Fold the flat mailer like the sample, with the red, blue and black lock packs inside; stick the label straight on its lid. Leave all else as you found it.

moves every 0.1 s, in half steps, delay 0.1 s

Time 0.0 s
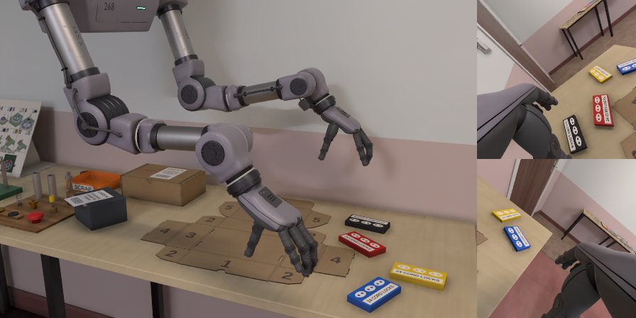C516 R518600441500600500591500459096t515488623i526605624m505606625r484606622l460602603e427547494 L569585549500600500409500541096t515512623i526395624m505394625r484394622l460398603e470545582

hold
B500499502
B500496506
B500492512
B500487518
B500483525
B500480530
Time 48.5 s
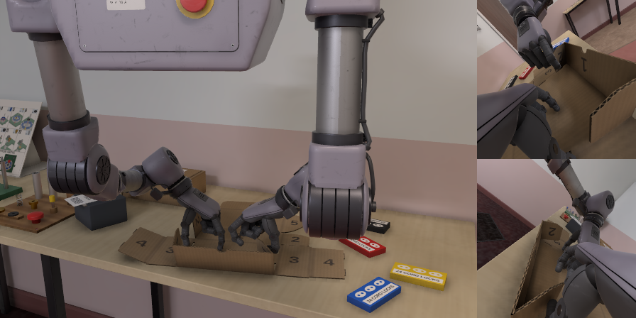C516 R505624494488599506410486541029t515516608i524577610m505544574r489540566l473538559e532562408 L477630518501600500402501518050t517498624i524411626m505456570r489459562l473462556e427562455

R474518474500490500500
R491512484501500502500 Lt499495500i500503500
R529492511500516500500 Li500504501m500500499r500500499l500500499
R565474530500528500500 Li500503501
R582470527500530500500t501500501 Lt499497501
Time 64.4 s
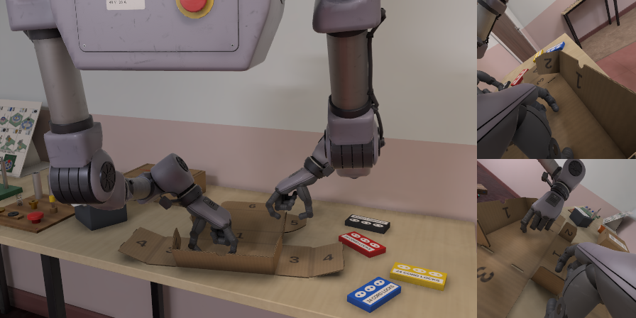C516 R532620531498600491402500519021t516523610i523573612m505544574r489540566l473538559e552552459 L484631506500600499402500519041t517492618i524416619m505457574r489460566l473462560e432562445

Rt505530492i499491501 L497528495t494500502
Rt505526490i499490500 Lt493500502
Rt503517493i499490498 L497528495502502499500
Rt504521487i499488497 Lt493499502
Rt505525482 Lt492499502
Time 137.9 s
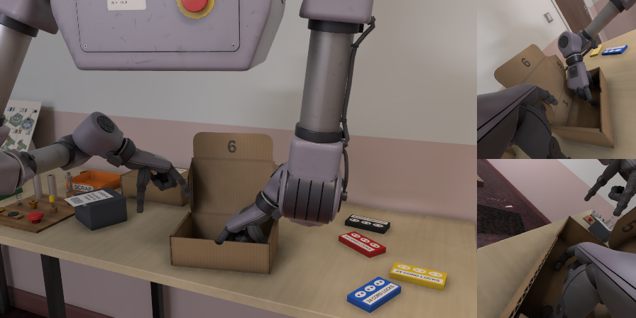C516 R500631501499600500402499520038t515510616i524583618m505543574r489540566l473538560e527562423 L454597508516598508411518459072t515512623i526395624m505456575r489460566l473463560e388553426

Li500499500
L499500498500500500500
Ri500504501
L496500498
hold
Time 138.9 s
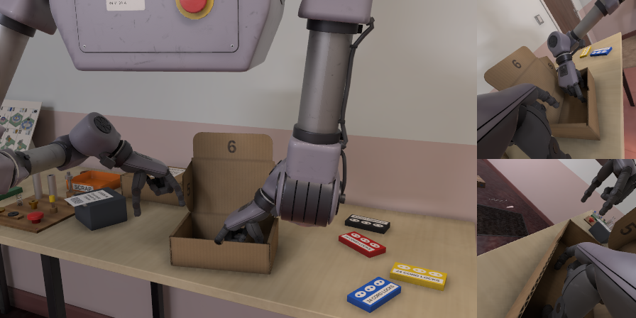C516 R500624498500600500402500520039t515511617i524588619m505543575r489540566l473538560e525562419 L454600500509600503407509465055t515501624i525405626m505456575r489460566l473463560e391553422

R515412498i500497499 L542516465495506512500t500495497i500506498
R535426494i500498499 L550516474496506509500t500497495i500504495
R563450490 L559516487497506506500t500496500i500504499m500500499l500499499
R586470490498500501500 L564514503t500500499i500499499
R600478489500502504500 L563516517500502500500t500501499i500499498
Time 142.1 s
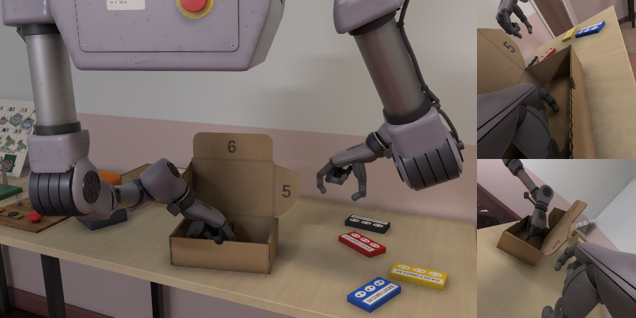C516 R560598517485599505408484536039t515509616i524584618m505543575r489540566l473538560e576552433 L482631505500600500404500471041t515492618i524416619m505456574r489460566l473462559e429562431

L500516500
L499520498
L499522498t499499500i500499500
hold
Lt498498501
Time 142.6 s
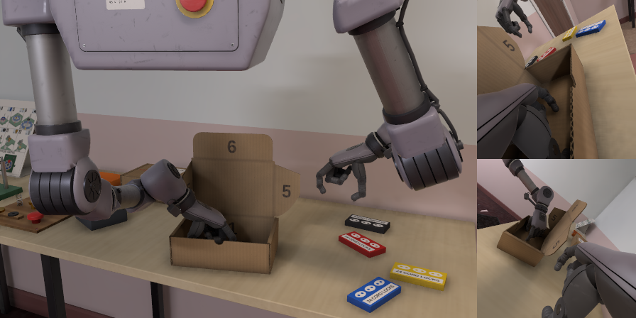C516 R559598517485599505408484536039t515509616i524584618m505543575r489540566l473538560e576552433 L482631506500600500404500471042t517493617i524416618m505456574r489460566l473462559e429562431

Lt497498501
hold
Li500500502
R492498502t500497504i500503504 L500522496t496498501
R471500510t500494508i500503508
R453500515t500492507i500507507 Lt496497501
R444500518t500491503i501510503 Li500498501
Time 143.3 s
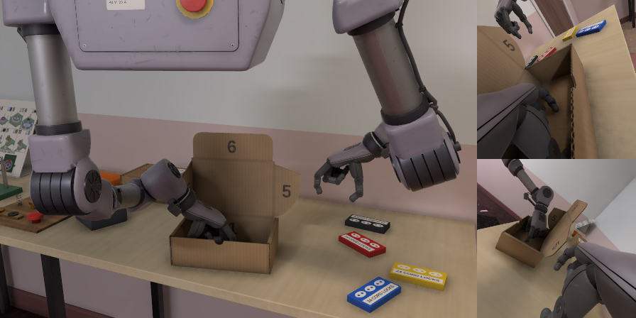C516 R557598518485599505408484536045t515506621i524587622m505543575r489540566l473538560e574552434 L482631506500600499404500471042t517493618i524416619m505456574r489460566l473462559e429562431

R451500507t500490501i501511501 Lt495497500
R475500475t500491499i501511499
R491500448500502500500t500491498i501508498 L500522496t495497500
R496504440500506500500
R490506446500510500500i500504499 Lt494497500
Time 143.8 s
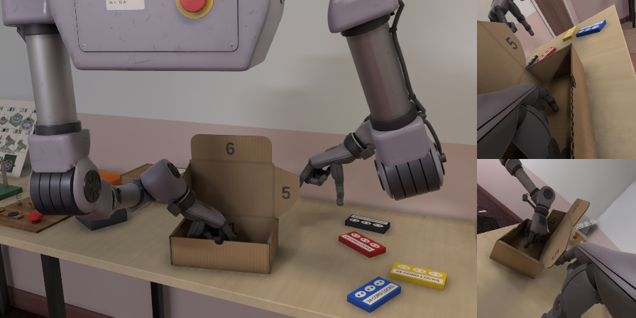C516 R547598515485599505408484536067t515491624i526603625m505543575r489540566l473538560e569556429 L482631506500600499405499470041t516492618i524415619m505456574r489460566l473462559e429562431

R479506447498512501500
R471506452499514503500
R468504463501518502500
R464502470500522500500 Li500498502
R461502472500522500500i500501499 Lt498499501
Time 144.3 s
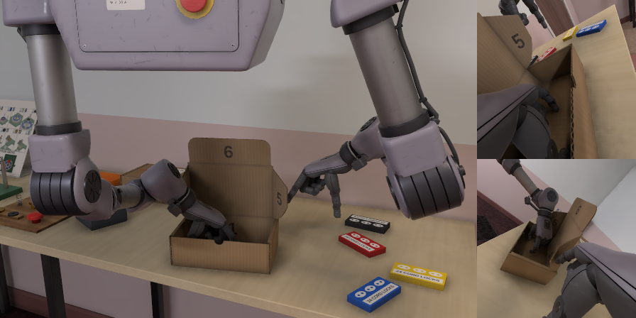C516 R541600503485599508414484548072t515488623i526606624m505543575r489540566l473538560e568556412 L482631506500600500404500470039t513491618i524416619m505456574r489460566l473462559e429562431

R461502476500522500500 Lt499499501
R462500485500526500500i500501499 Lt501499501i501496501
R461496492500528500500
R460496495500526500500 Lt502500501i500495501
R462496498500526500500i500501500 Lt503500501
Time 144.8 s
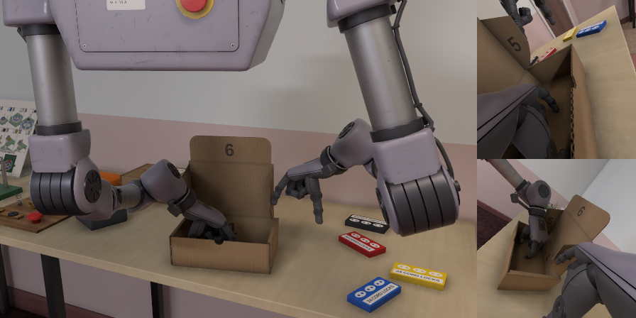C516 R530599498488599511429484569071t515488623i526604624m505543575r489540566l473538560e557558399 L482631506500600500404500471039t512491617i524417619m505456574r489460566l473462559e429562431

R467494507500524500500i500499500 Lt503500502i500495501
R471492514500520500500i500497501 Lt504501502i501494501
R474494515500518500500i500497501
R471496518500520500500i500497501 Lt504501502
R470496528502522499500i500497501
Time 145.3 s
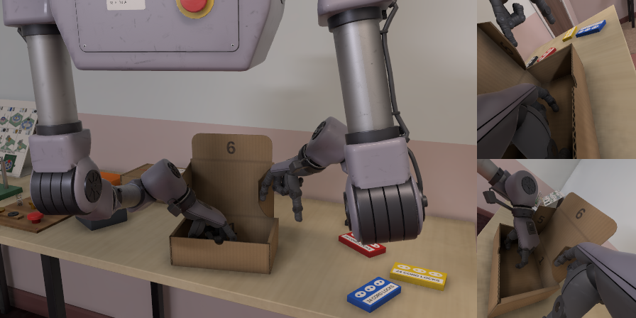C516 R522598501491599513445484582068t515488623i525598626m505543575r489540566l473538560e544560398 L482631507500600500404500471040t514491618i524415619m505456574r489460566l473462559e429562432

R473496541502520499500
R483500544500512500500i500499500 Lt504501502
R492504543i500501500 L498524492
R499504535 Lt504502502
R500504509500498500500 Lt504502501
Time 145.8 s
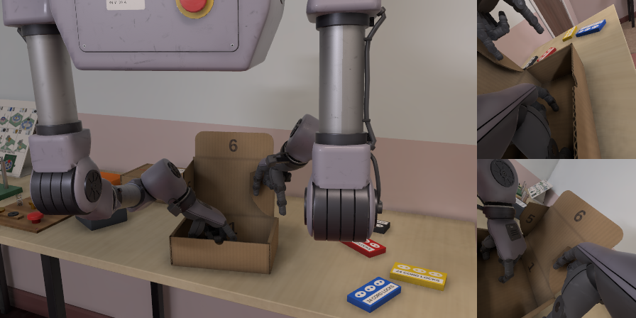C516 R517598512493599514455484588066t515487623i525593627m505543575r489540566l473538560e535562406 L482631507500600500404500471041t515491618i524414619m505456574r489460566l473462559e429562432

R507500459500494500500i500503499 Li500499501
R515498425500488500500i500503499
R526502423500478500500i500504499 Lt502502501i500501501
R532500438500472500500 Li500502500
R533496445501470502500i500501500 Lt502502501i500503500
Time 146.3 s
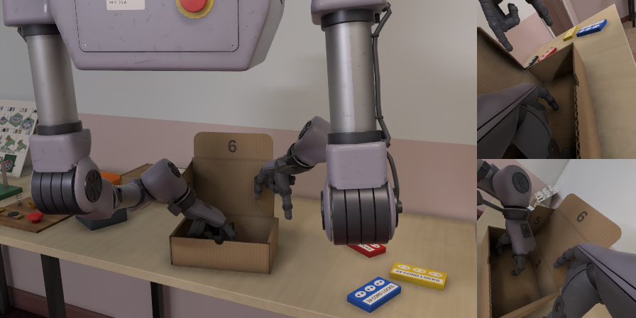C516 R521598500491599514445483582068t515487623i525596626m505543575r489540566l473538560e546559395 L482631507500600500404500471042t516491618i524412620m505456574r489460566l473462559e429562432

R526482449502476503500i501506499
R508458461507492505500i501507498 L497524486t501502501i499504501
R490432471512508509500
R476414477516520512500 Li500504501
R469408485517526513500 Li500505500
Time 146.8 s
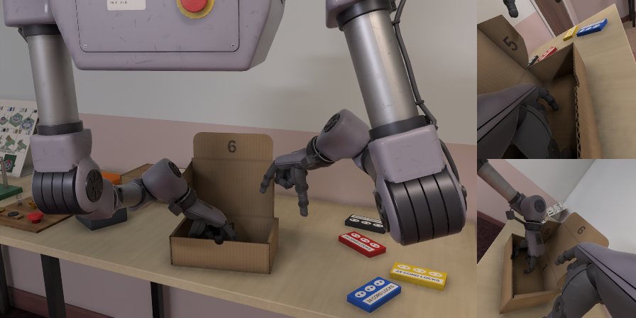C516 R523586490485597520439475575071t515487623i526604624m505543575r489540566l473538560e558552384 L483631507500600500404500471043t516492618i524413619m505456574r489460566l473462559e429562432

R467408494520526514500i500501500 Lt501501501
R468418509520522514500 L495526487i500506500
R471440535521518513500
R474464563521512513500 Lt501501501
R477484582520506511500 Li499507501
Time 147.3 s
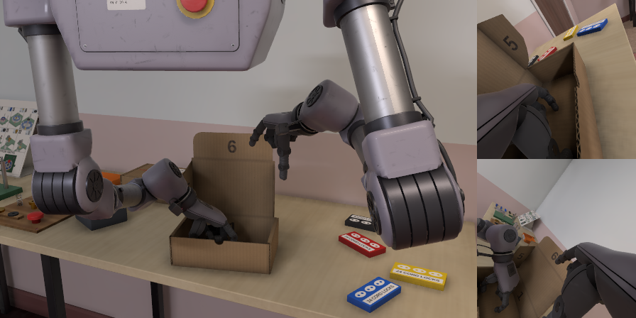C516 R515566494480590539458456580072t515488623i526605624m505543575r489540566l473538560e549552380 L483631507500600500404500471043t516493618i524413619m505456574r489460566l473462559e430562432

R482498593519504510500
R487516590518504508500 Lt500501501
R490538572516502507500 Lt500500501i499508500
R495566540512500505500 L494526485
R495572503508500502500
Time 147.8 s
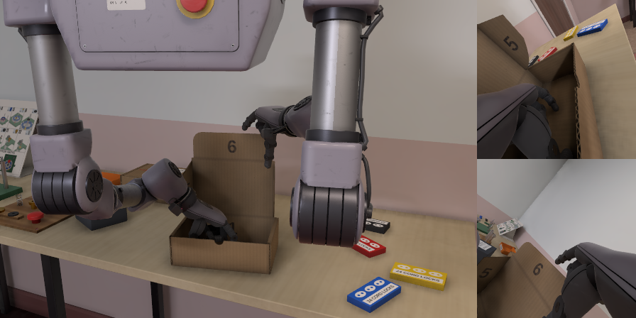C516 R511567517474580554466440572072t515488623i526605624m505543575r489540566l473538560e529560397 L483631507500600500404500471042t516493618i524414620m505456574r489460566l473462559e430562432

R490546458503500501500
R484526427i498485507
R482522420i497478510
R483524429492498493500i497473511
R486530439483498491500i497471511
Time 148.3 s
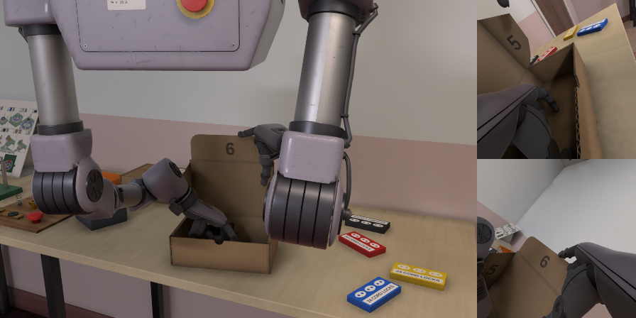C516 R509574509472575560469434568080t515488623i528621617m505543575r489540566l473538560e520555387 L483631507500600500404500470041t515492618i524416619m505456574r489460566l473462559e430562432

R490534453477496488500i497468511 Li500505500
R494538465470494483500i496465511 Lt500500501
R498534476464490481500i498480506 Li500504500
R505524488467490482500i501509498 Lt500500501
R505526497467490482500i501515496
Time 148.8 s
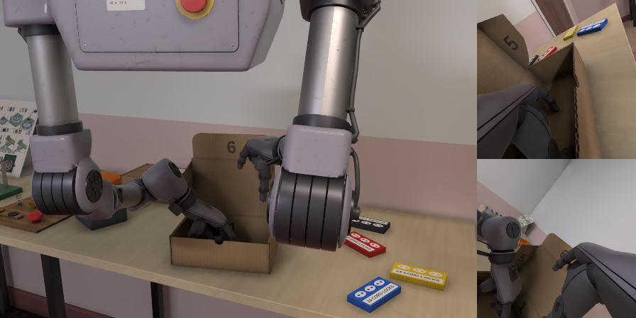C516 R507581498477587544460450577064t515488623i524589628m505543575r489540566l473538560e523553381 L482631507499600500405500470040t515492618i524417619m505456574r489460566l473462559e430562432

R504524507468490484500i501511497
R507520517471490485500i501508498 Lt501500500i500502500
R508516523476492486500 Li500502501
R508510526481492488500
R508506526485492490500
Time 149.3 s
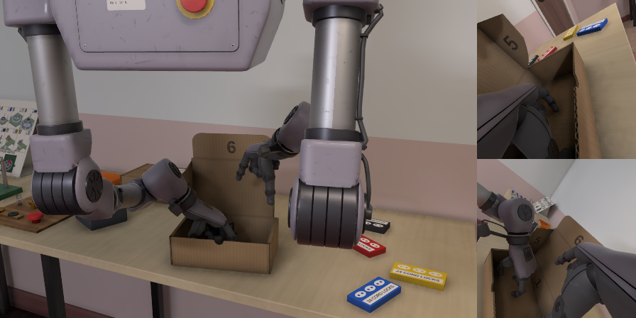C516 R509587501489598518448478583071t515487623i526604625m505543575r489540566l473538560e529559395 L482631507500600500404500470040t515492618i524417619m505456574r489460566l473462559e430562432

R504498511 Li500502501
R496484477498498501500
R490470446502500503500 Lt500500501
R488464433504500502500 Li500501501
R490470446
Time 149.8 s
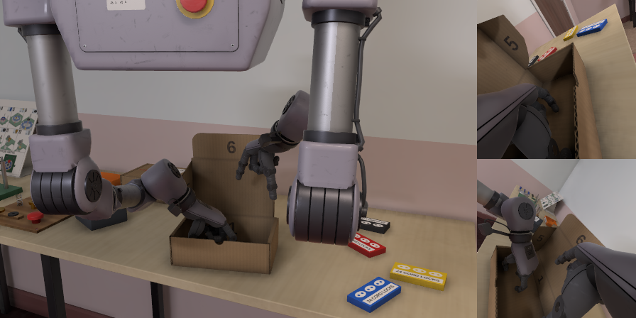C516 R509583497491599513445485582072t515488623i526605625m505543575r489540566l473538560e528559394 L482631507500600500404500471040t515492617i524416619m505456574r489460566l473462559e429562432

R495486471
hold
R501500497 Lt500501502
Li500500501
hold
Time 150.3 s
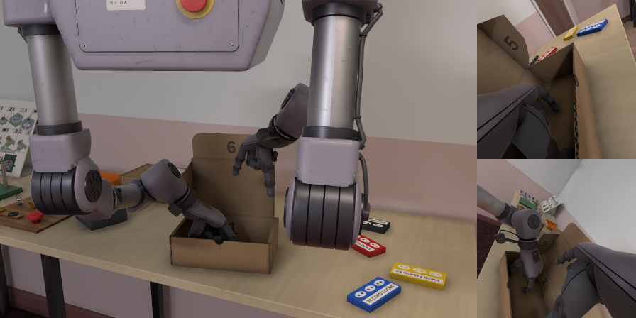C516 R508580492491599513445484582072t515488623i526605625m505543575r489540566l473538560e527557390 L482631507500600500404500470040t515492618i524416619m505456574r489460566l473462559e429562432

hold
hold
hold
Li500499502
hold
Lt501501502i500498501
hold
Li500497501
hold
Li500497501
hold
hold
Li500496501
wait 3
Lt500502501i500496500
Li500495500
hold
hold
Lt500503502
Lt500504502
Li500496501
hold
